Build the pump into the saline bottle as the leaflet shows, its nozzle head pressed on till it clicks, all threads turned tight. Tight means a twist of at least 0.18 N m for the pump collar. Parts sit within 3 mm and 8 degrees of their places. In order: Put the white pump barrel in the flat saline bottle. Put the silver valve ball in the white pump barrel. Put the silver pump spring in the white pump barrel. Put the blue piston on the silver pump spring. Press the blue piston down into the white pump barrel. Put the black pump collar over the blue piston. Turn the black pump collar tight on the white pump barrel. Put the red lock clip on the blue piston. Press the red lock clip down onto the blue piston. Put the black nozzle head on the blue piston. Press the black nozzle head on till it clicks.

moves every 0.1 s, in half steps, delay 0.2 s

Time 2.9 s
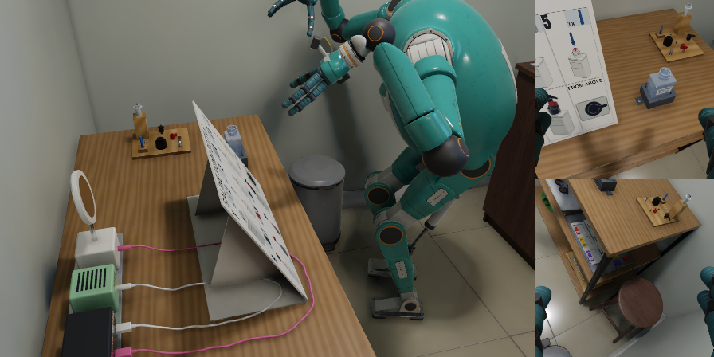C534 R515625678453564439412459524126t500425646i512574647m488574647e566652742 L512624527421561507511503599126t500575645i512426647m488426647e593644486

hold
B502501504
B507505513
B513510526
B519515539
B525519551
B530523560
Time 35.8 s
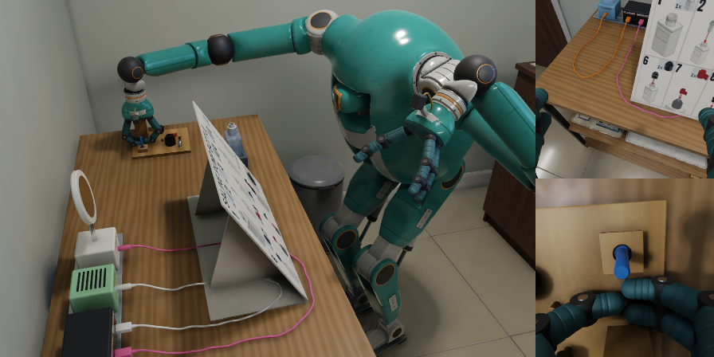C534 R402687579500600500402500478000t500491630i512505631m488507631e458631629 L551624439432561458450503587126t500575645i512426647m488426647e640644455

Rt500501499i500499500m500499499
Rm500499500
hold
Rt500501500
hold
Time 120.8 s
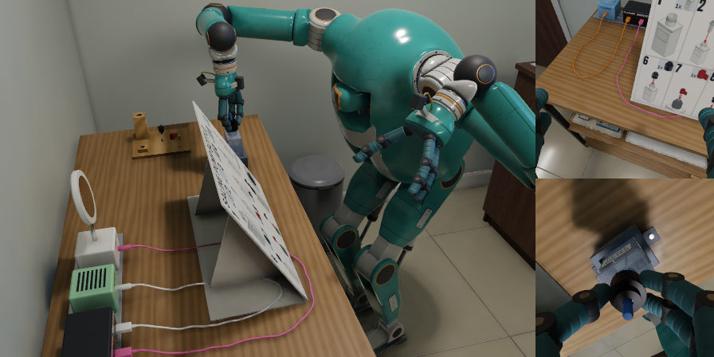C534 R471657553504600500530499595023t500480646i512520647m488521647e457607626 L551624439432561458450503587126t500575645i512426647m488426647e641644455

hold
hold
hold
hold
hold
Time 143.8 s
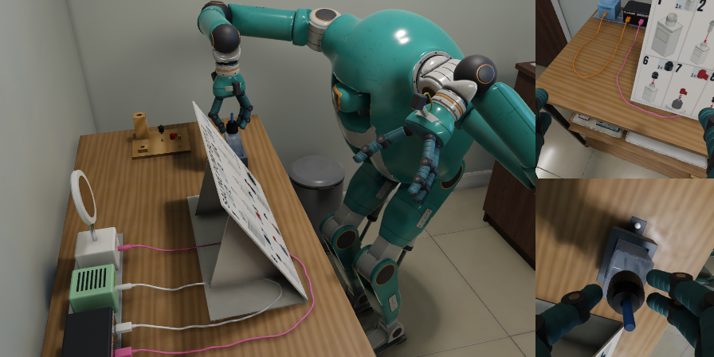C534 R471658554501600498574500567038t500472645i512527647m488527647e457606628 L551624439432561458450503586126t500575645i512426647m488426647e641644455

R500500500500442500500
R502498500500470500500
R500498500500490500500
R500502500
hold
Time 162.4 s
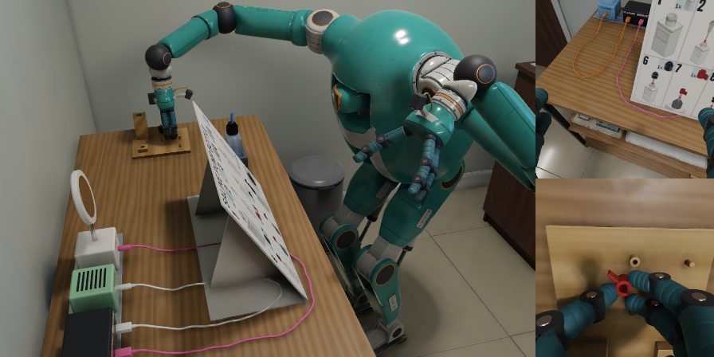C534 R421682587503600497530496405005t500487645i512511647m488507646e461613650 L550624439432561458450503587126t500575645i512426647m488426647e640644455

R508464494500494502500i500492498m500499500
R516448491500488502500
R529436481500482500500
R539430472500478498500e500466492
R552430463502476500500
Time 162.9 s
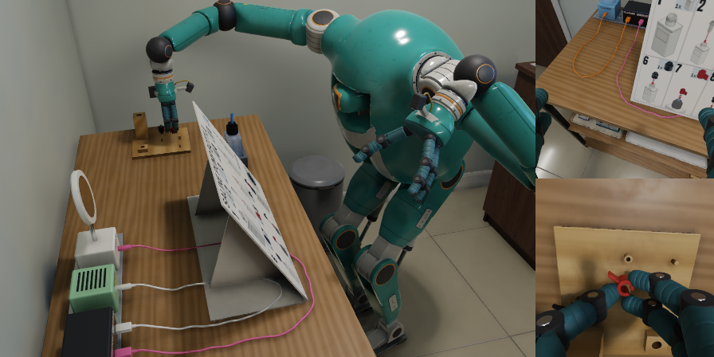C534 R423674586502600497534496406003t500488645i512511648m488504645e462610651 L550624439432561458450503586126t500575645i512426647m488426647e640644455

R560434457502474500500
R564440453500474500500
R566446453500474500500
R569450451500474498500
R571450450502472498500
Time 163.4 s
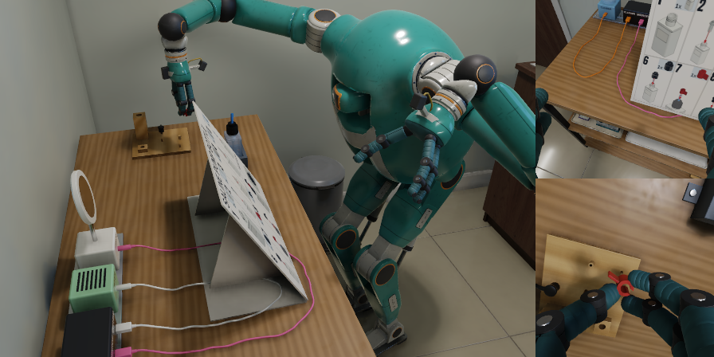C534 R437656576502600498555497417003t500488645i512511648m488504645e461602647 L551624439432561458450503586126t500575645i512426647m488426647e640644454

R573454448502472498500
R575460446500474500500e497476450
R573470448500476500500
R571478452500476498500
R558492459500478498500
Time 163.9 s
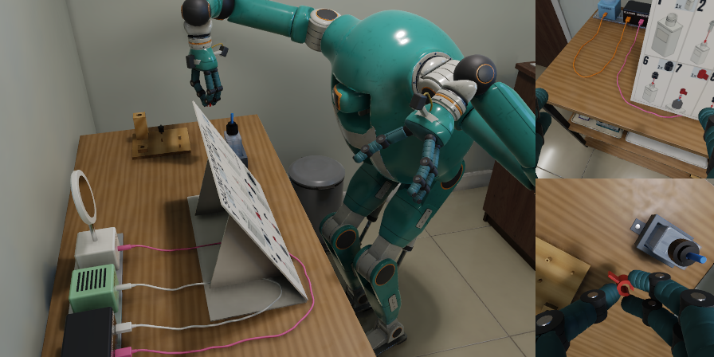C534 R457643562503600499574497433003t500488645i512511648m488504645e459597636 L550624439432561458450503586126t500575645i512426647m488426647e640644454

R542506470500484500500
R523512481500492500500
R510512493500496498500t500504499i500491496
hold
hold
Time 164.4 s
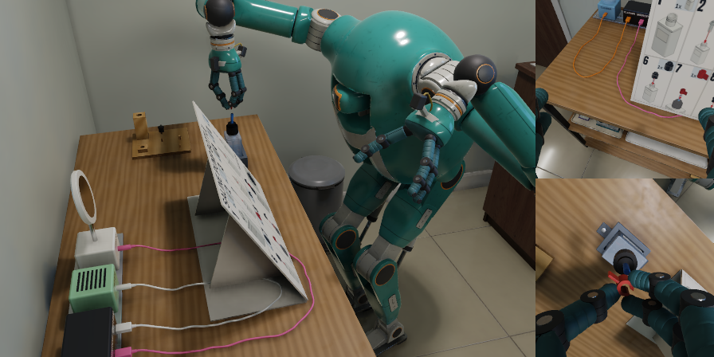C534 R471641552503600500585498447003t500488645i512511648m488504645e459596625 L551624439432561458450503586126t500575645i512426647m488426647e640644454

hold
R500502500500502500500t500507498m500499500
Rt500507497
R500504502500504500500i500491496
R500504502500506500500m500499499
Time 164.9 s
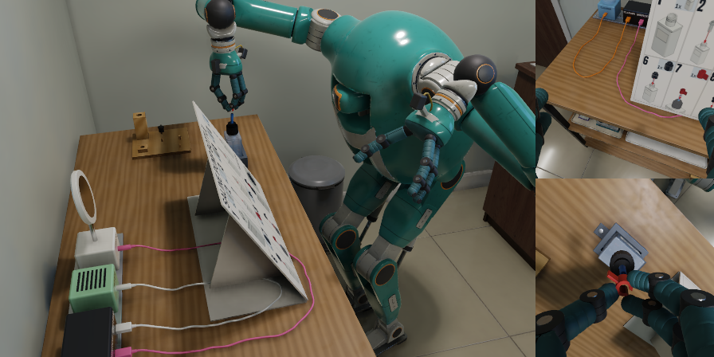C534 R471642552504600500585497447003t500487646i512510647m488504645e458597624 L551624439432561458450503587126t500575645i512426647m488426647e640644454

R500506502500506500500
R500506500500506500500
R500504500
R500504500500504500500
R500506502
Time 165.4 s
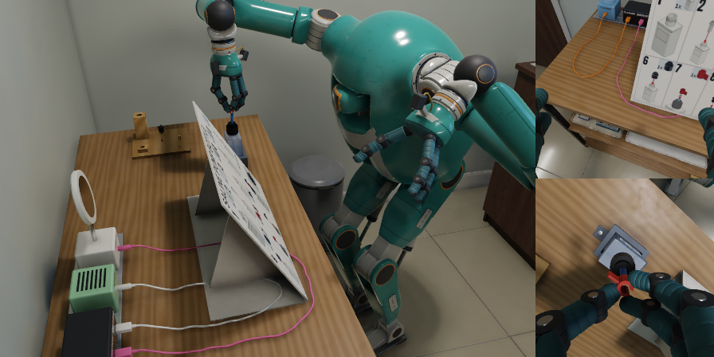C534 R471644552504600500582497443002t500488645i512511647m488502644e458597625 L551624439432561458450503587126t500575645i512426647m488426647e640644454

R500508502498504500500
R498508500
R498506500
R500506500
hold
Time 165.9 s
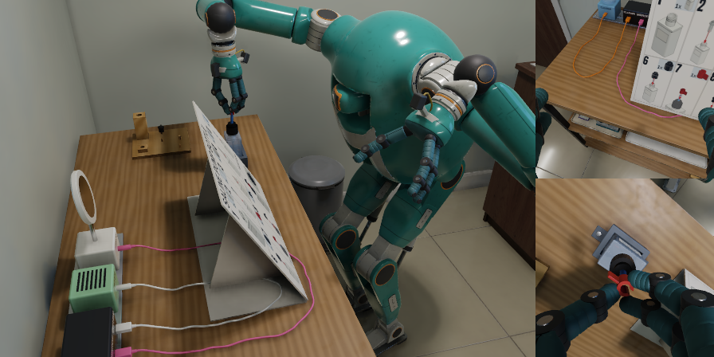C534 R471645552504600499580497440001t500488645i512511647m488502644e458598626 L551624439432561458450503587126t500575645i512426647m488426647e640644454

hold
hold
R500504500t500511495i500485494m500496498
R500506500t500519490i500479490m500490495
R500510500t500522489i500477489m500488494
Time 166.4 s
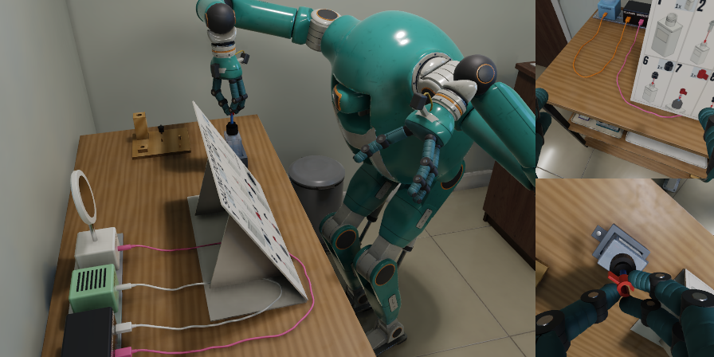C534 R471646552504600499580496440001t500488645i512511647m488502644e458598626 L551624439432561458450503587126t500575645i512426647m488426647e640644454

R500512500i500476488
R500514502502500500500t500520490
R500516502t500519490
R498516500i500475487
R498516500
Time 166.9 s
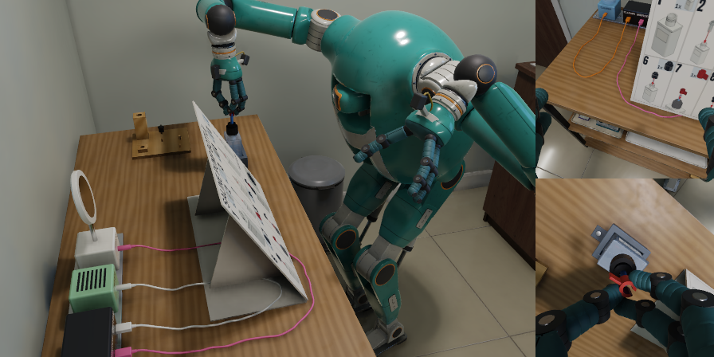C534 R471646552504600499580497440000t500491644i512511647m488497642e458599626 L551624439432561458450503586126t500575645i512426647m488426647e640644454

hold
hold
hold
R500516502
R500520502500502500500
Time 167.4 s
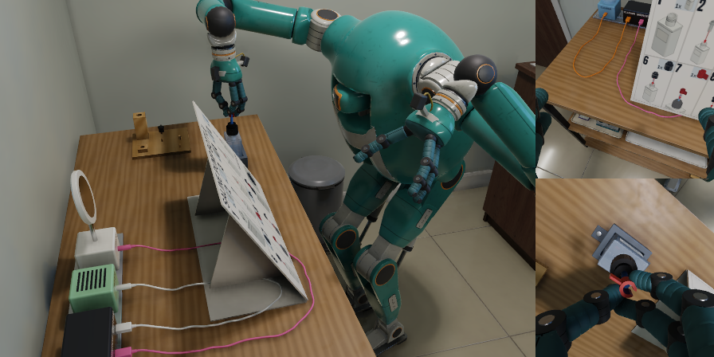C534 R471648552504600500580497440000t500491643i512512647m488497642e458599626 L551624439432561458450503587126t500575645i512426647m488426647e640644454

R498526500500506500500
R498522498500506500500
R500522500500504500500
R500522500500504500500t500519489i500479489e500502502
R498518502i500482491
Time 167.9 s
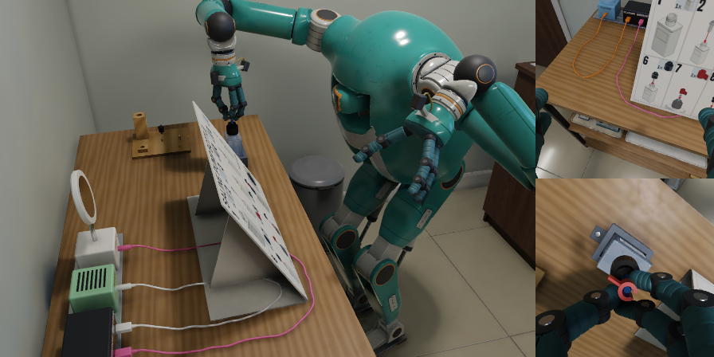C534 R471651552504600500578497438000t500492643i512508646m488497642e458601626 L551624439432561458450503586126t500575645i512426647m488426647e640644454

R498520502
R500516502t500518490
R500510502
R500506504
R500502504
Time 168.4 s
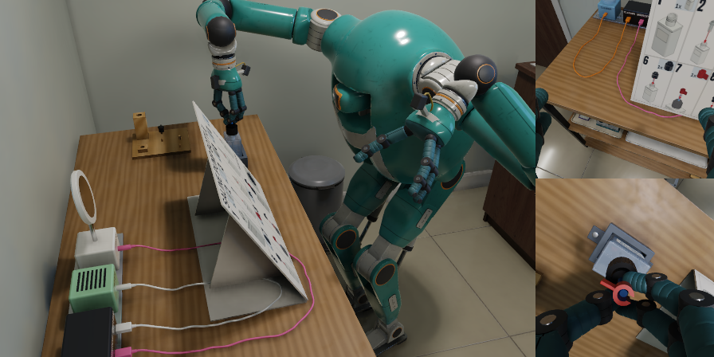C534 R471653552504600499577497436000t500494642i512506645m488498642e458601626 L551624439432561458450503586126t500575645i512426647m488426647e640644454

hold
hold
hold
hold
R500502502t500514493i500486494m500496498
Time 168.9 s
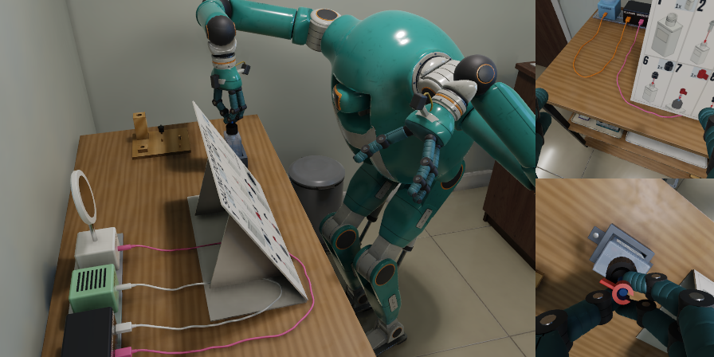C534 R471653552504600499577497436000t500493642i512506645m488498642e458601626 L551624439432561458450503587126t500575645i512426647m488426647e640644454

R500500502t500511495i500489496m500498500
Rt500509496i500491497m500500501
Rt500508496i500492497m500501500
Rt500507497i500493497m500501500
Rt500506498i500493498
R498502502t500504499i500495499m500501501
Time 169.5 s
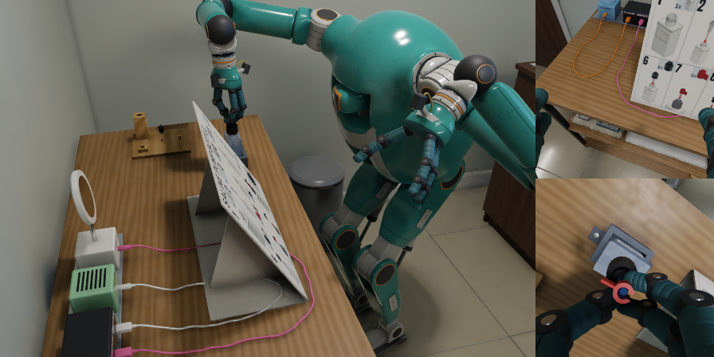C534 R471652552504600499577497436000t500493643i512507646m488499643e458601626 L551624439432561458450503587126t500575645i512426647m488426647e640644454

Rt500501499i500498499m500500501
R500500500t500499500i500500499m500501500
Rt500498500i500502500m500502500
Rt500497500i500503500m500504500
Rt500496500i500504500m500505501
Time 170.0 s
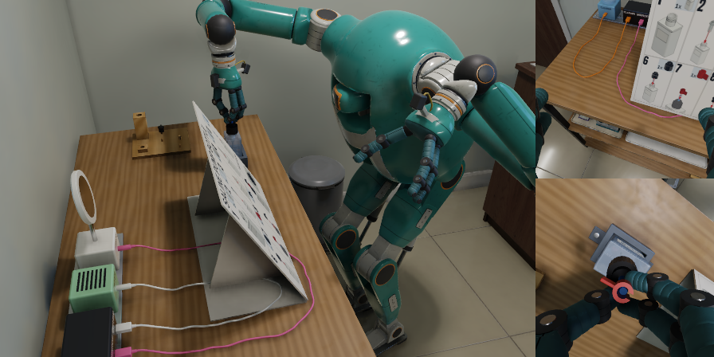C534 R471652552504600500577497436000t500492644i512508646m488500643e458601626 L551624439432561458450503587126t500575645i512426647m488426647e640644454

R500502502t500486501i500513500m500518502
R502506504t500478502i500521501m500527503
R504510504500500502500t500471502i500527501m500532503
R506516508500500504500t500470501i500529501m500534502
R507522510500500504500t500473500i500527500m500529501
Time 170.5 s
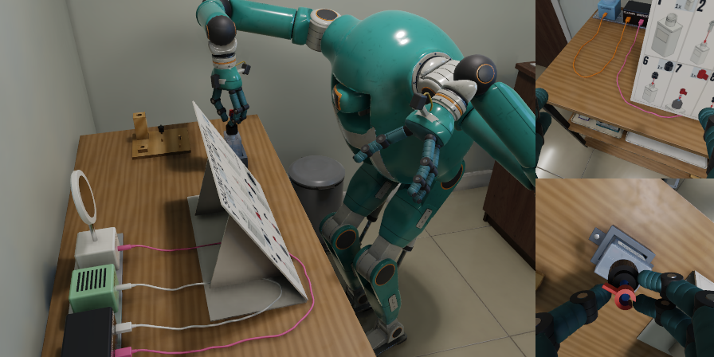C534 R471653553503600500577497436029t500475645i512523647m488519645e458601627 L551624439432561458450503587126t500575645i512426647m488426647e640644454

R508530508500500504500t500483500m500520500
R506534506t500492499i500510499
R504540504
R500542502
R500536500
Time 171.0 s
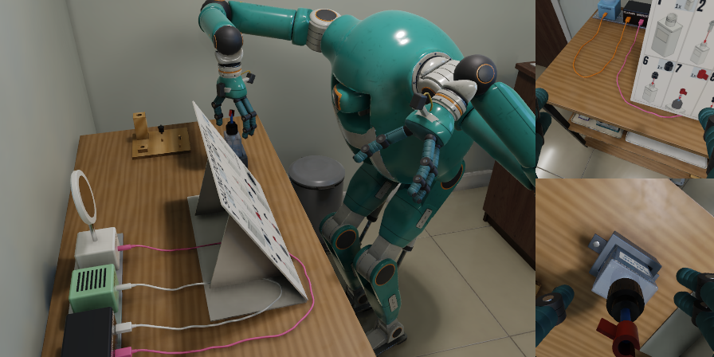C534 R473661555500600499577500437090t500446646i512553647m488553647e457604628 L551624439432561458450503587126t500575645i512426647m488426647e640644454

R500526500
R500514500
hold
hold
R500504500
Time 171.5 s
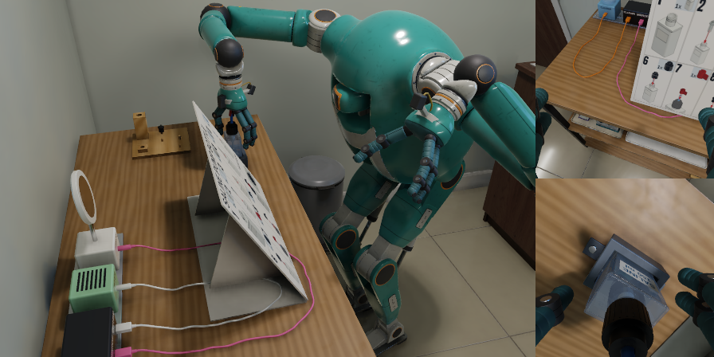C534 R473668555500600499577499437091t500446645i512554647m488553647e457608629 L551624439432561458450503586126t500575645i512426647m488426647e640644454

R500508498
R500510498
R498510498
R498510498
R498510498
R498514500502500500500
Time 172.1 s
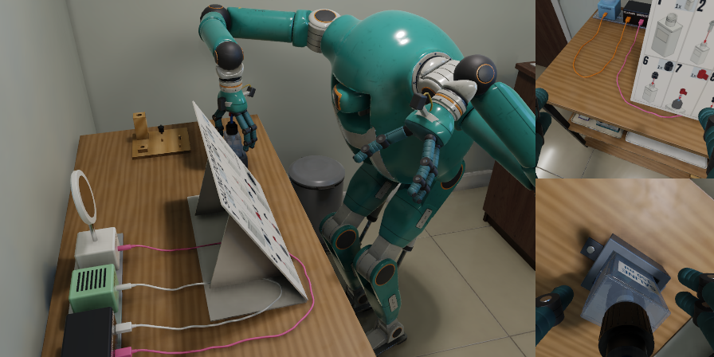C534 R472669555500600499577499437091t500446645i512554647m488553647e457609628 L551624439432561458450503586126t500575645i512426647m488426647e640644454

R500516500
R500518502
R500522504e500502500
R500522504
R502522502
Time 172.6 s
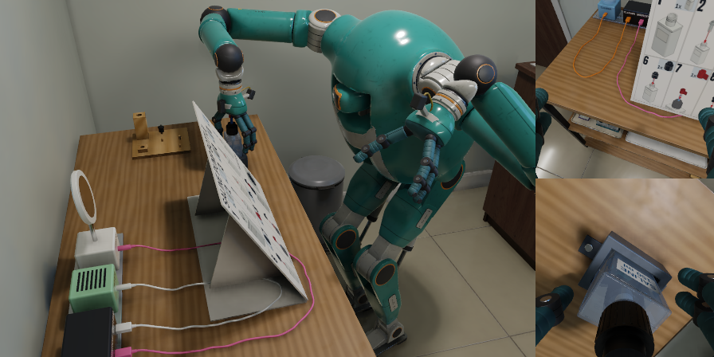C534 R472671554500600499577500437091t500446645i512554647m488553647e457610628 L551624439432561458450503586126t500575645i512426647m488426647e640644454

hold
hold
hold
hold
R500518502
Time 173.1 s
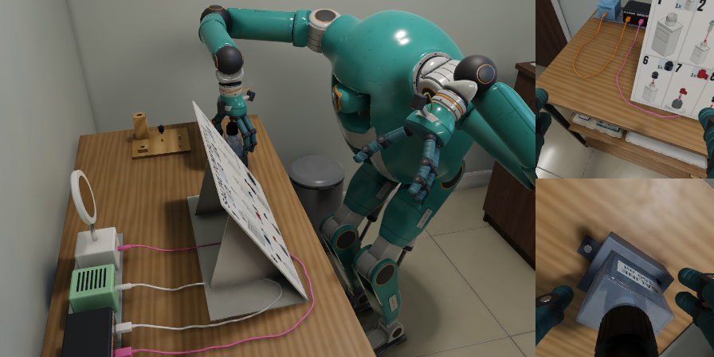C534 R472672554500600499577499437091t500446645i512554647m488553647e457609628 L551624439432561458450503586126t500575645i512426647m488426647e640644455

R500520502
R500524502
R500524504
R500514504
R500502504
R500486502
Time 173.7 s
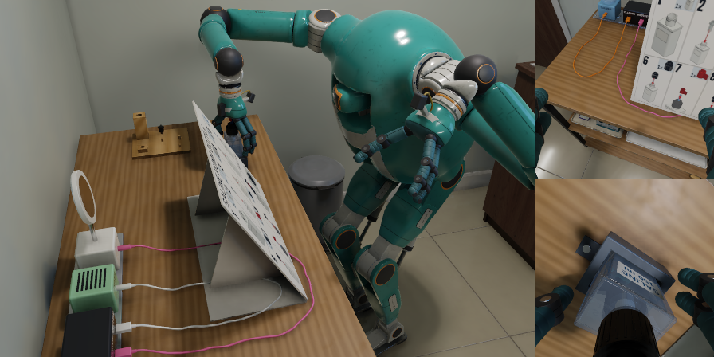C534 R472673554500600499577499437091t500446645i512554647m488553647e457610628 L551624439432561458450503586126t500575645i512426647m488426647e640644454

R500472502
R500468500
R500476500
R500488500
R500496500
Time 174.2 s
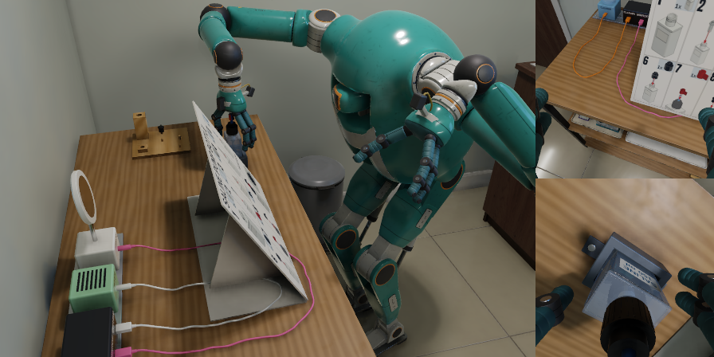C534 R472668555500600500577500437091t500446645i512554647m488553647e457608628 L551624439432561458450503587126t500575645i512426647m488426647e640644454

hold
hold
R500494500t500507500i500496500m500497500
R500484500t500515500i500488500m500489500
R500472500t500513500i500488500m500489500
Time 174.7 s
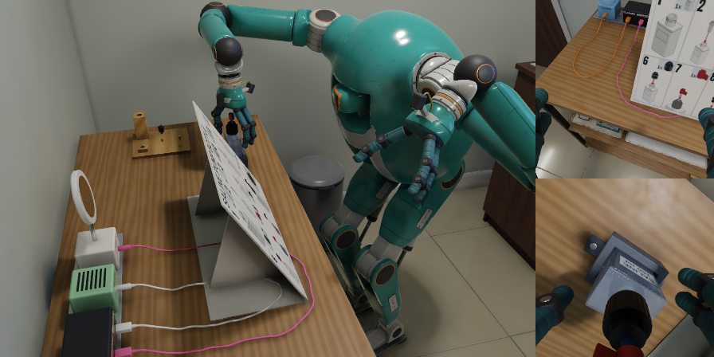C534 R472666555500600500577500437091t500446645i512554647m488553647e457607628 L551624439432561458450503587126t500575645i512426647m488426647e640644454

R500464500i500488500m500489500
R500458500i500488500m500489500
R500456500t500502500i500488500m500488500
R500454500t500504500i500488500m500488500
R500454500t500511500i500495500m500495500
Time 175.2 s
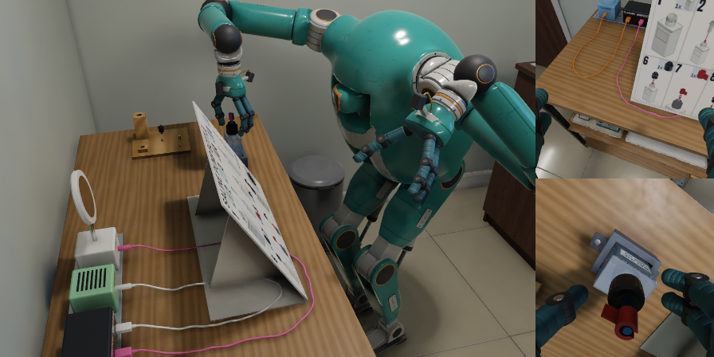C534 R472657555500600500577500437062t500459645i512538647m488539647e457603628 L551624439432561458450503586126t500575645i512426647m488426647e640644454

R496458502t500511500i500495500m500495500e504474502
R494462504t500509499i500493499m500492499
R490472507t500502500i500498500m500497500
R486480509t500507499i500494499m500494499
R483488511t500500501i500502500m500501500
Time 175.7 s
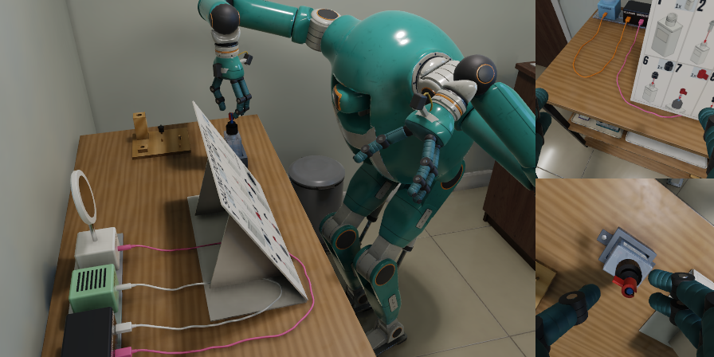C534 R471646555500600500577500437040t500470645i512527646m488527647e458597628 L551624439432561458450503587126t500575645i512426647m488426647e640644454

R481494513
R483498511
R490498505t500499500m500502500
hold
R498500500
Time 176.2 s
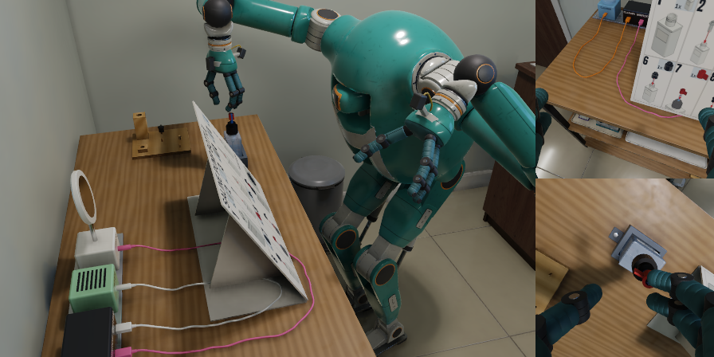C534 R467643558500600500577500437039t500471646i512527646m488527646e459596631 L551624439432561458450503587126t500575645i512426647m488426647e640644454

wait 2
R500504502
R500506502
R500510500
R500512500
R502514500
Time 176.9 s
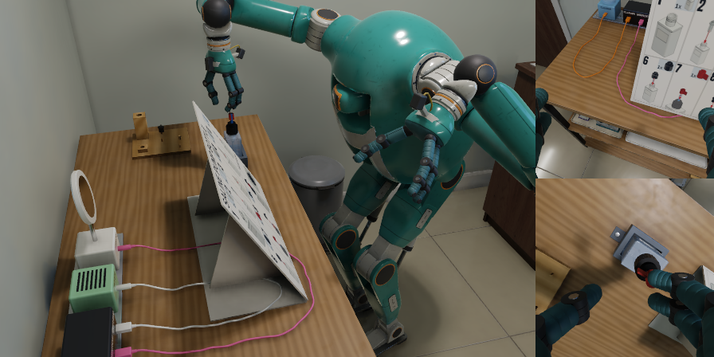C534 R466644558500600500577500437040t500471645i512528646m488528646e459597632 L551624439432561458450503587126t500575645i512426647m488426647e640644454

R500516502
R500518500
R500522500m500501501
R500526500m500502502
R500532502m500504503
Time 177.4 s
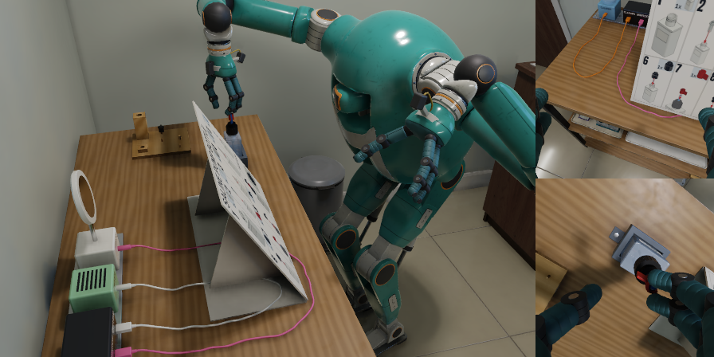C534 R466646558500600499577500436039t500471645i512528646m488527645e459598632 L551624439432561458450503586126t500575645i512426647m488426647e640644454

R500536504
R498538506m500507505
R498528504m500509505
R500512504m500511505
R500494504i500497501m500512505
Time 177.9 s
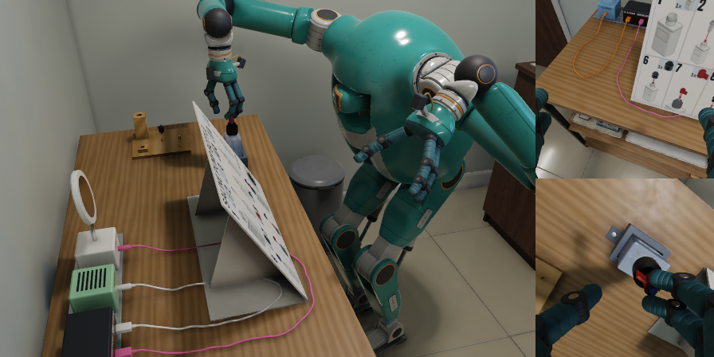C534 R467650558500600498577498436037t500471645i512529646m488522644e458600633 L551624439432561458450503587126t500575645i512426647m488426647e640644454

R500480502m500513504
R500474500i500494500m500511503
R502476500m500504500
R502486500i500499499m500496498
Ri500501500m500494498e502492500
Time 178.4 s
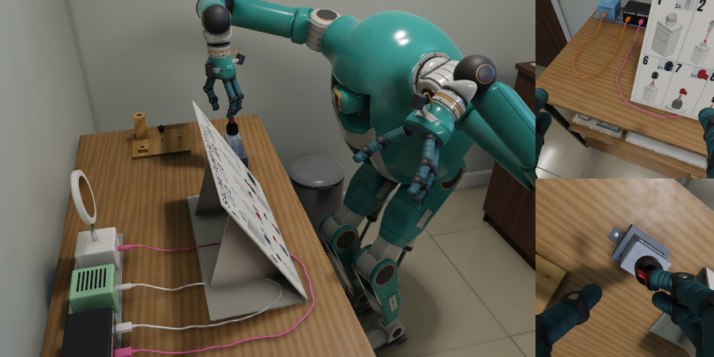C534 R466648558501600500577499436042t500471645i512529647m488532649e459599632 L550624439432561458450503587126t500575645i512426647m488426647e640644454

Rm500494498
Ri500501500m500497499
hold
R498506502
R496512502
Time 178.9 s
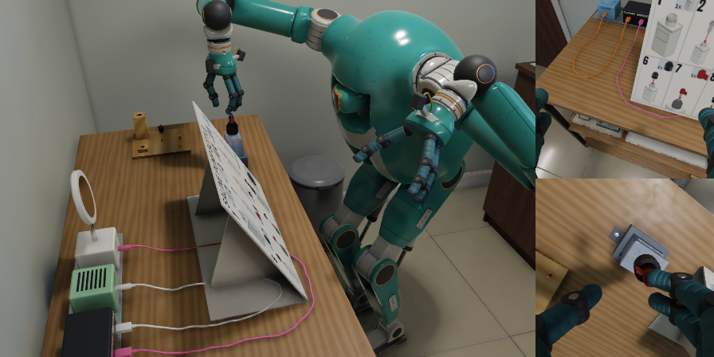C534 R466645558500600500577500437040t500471645i512528647m488528647e459597632 L551624439432561458450503586126t500575645i512426647m488426647e640644454

R498516500
R500516500
R500516500
R500516500
R500522500
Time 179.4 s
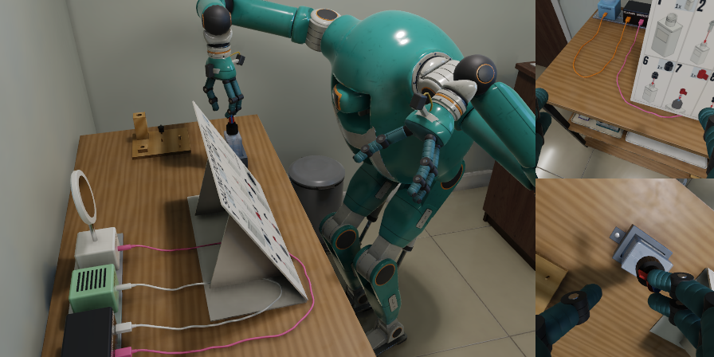C534 R466648558500600500577500437040t500471645i512528647m488528646e459599632 L551624439432561458450503586126t500575645i512426647m488426647e640644454

R500524502
R498526504m500503502
R498526504m500504503
Ri500501500m500505504
Rm500506505
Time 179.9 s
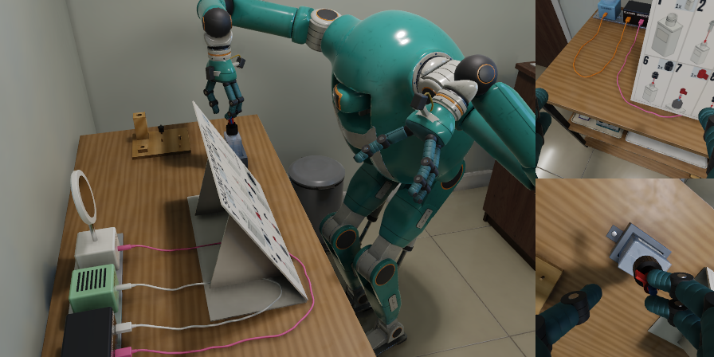C534 R466650558500600498577498437038t500471645i512527646m488525644e458600633 L551624439432561458450503586126t500575645i512426647m488426647e640644454

Rm500507505
Rm500508506
hold
Ri500501501m500509506
Rm500510505
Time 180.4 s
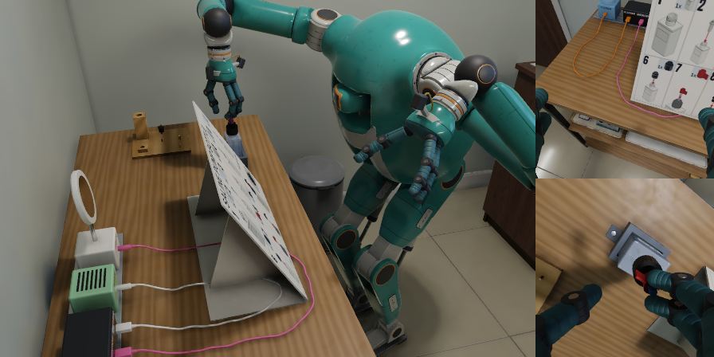C534 R466650558501600498577498437038t500471645i512528646m488525645e458600633 L551624439432561458450503586126t500575645i512426647m488426647e640644454

R500524504
R500524506m500511504
hold
R500526506i500498500m500512503
hold
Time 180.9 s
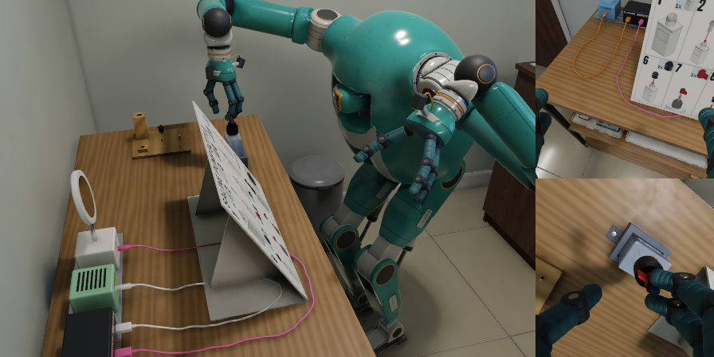C534 R466650558501600497577498437039t500471645i512530647m488526647e458600633 L551624439432561458450503586126t500575645i512426647m488426647e640644454

R502524506i500497499m500512503
R502520504i500496499m500512503
R500514502m500512503
R500506502i500495499m500513503
R502494500
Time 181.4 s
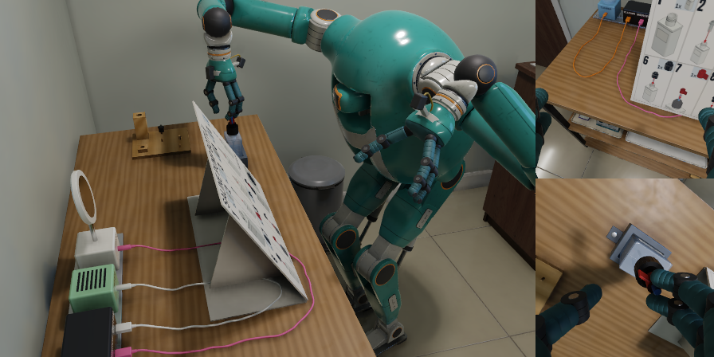C534 R466650558501600497577498436040t500471645i512530647m488527647e458600634 L551624439432561458450503587126t500575645i512426647m488426647e640644454

R502484500i500494499
R502476500i500494499
R502474500i500500501m500495498
R500484500i500502500m500490497
hold
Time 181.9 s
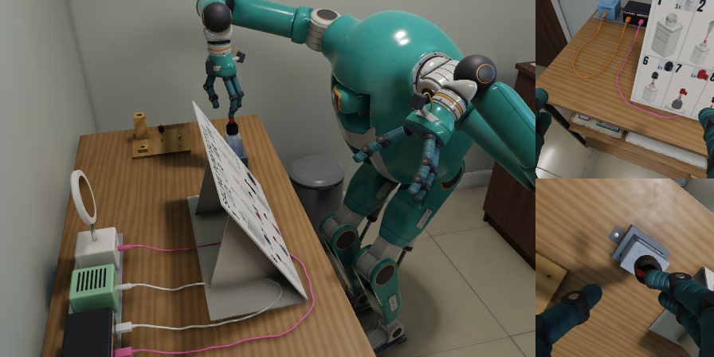C534 R466646558500600500577500437044t500471645i512525646m488539650e459598632 L551624439432561458450503586126t500575645i512426647m488426647e640644454

Ri500502500
hold
R500500500t500498500i500503500m500501500
R500494500500502500500
R496488502500506500500t500498500i500502500
R490484507500520500500e505484512
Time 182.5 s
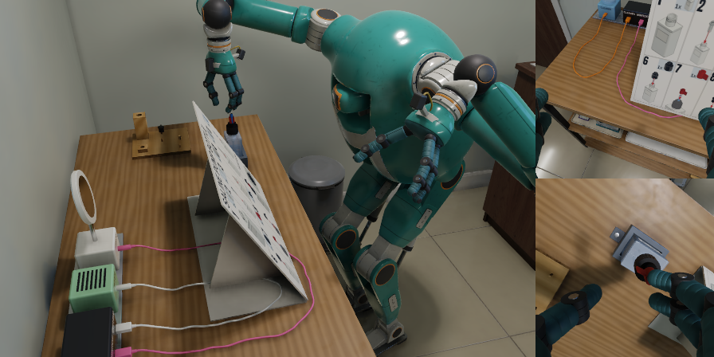C534 R466644558500600500577500437041t500471645i512528646m488529647e459597632 L551624439432561458450503587126t500575645i512426647m488426647e640644454

R481484515500536500500
R469492522500556500500
R461502528500572498500
R454510532500582498500
R454516532500586500500
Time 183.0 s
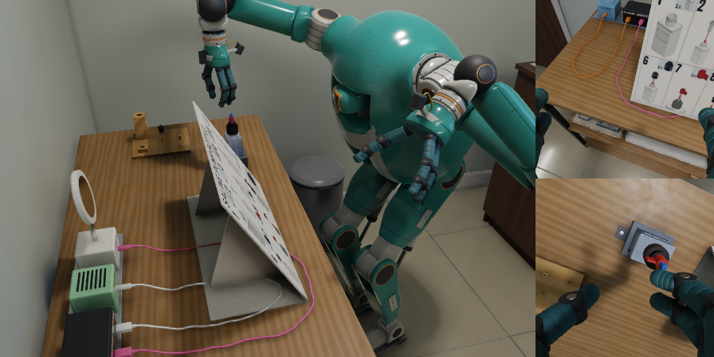C534 R462641561500600500557500418044t500469645i512530646m488530647e460595635 L551624439432561458450503586126t500575645i512426647m488426647e640644454

R454518532500586500500e508496530
R454518532498586500500
R456516532500584500500
R456520532500584500500
R454520532500586500500
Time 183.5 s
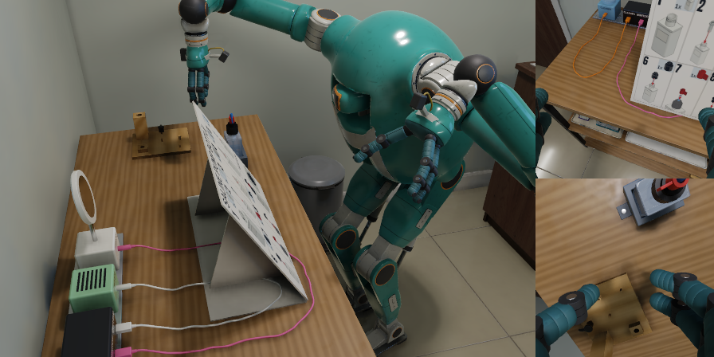C534 R450644570500600500480500402044t500469645i512530646m488530647e462595643 L551624439432561458450503587126t500575645i512426647m488426647e640644454

R456522530500586500500
R456522530500586500500e505502516
R456522530500586500500e505500514
R456522530500586500500e503504512
R456524532498586500500e503504512
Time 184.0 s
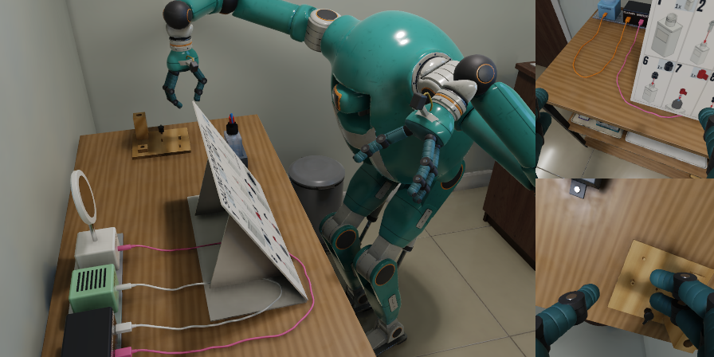C534 R438650578500600500415500447044t500469645i512530646m488530647e463597649 L551624439432561458450503586126t500575645i512426647m488426647e640644454

R458526532498586500500
R459526528500584500500
R459528528500586500500
R461530528500586500500
R461532528500586500500
